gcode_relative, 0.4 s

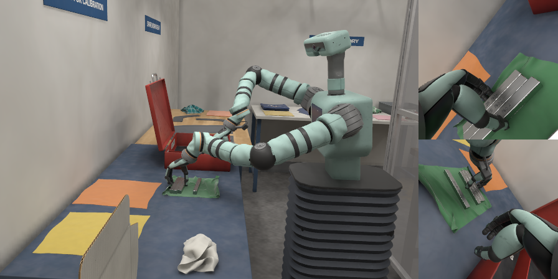R 486 -57 99, -8 -2 -100, 96 27 -8, 24, tips 13 21 104, 18 58 105, 3 58 105. L 651 103 15, 0 0 -100, -99 11 0, 40, tips 13 -1 104, 16 -54 106, 2 -53 105. Base. Camera 458 1514 528, 5 -97 -23, -100 -6 4

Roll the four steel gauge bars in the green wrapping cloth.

T1 G91 G1 X0.0 Y0.0 Z0.0 A0.0 B0.0 C0.0 S24.3
T2 G91 G1 X0.0 Y0.0 Z0.0 A0.0 B0.0 C0.0 S25.1
T2 M100 (index) -1.0 0.4 0.2
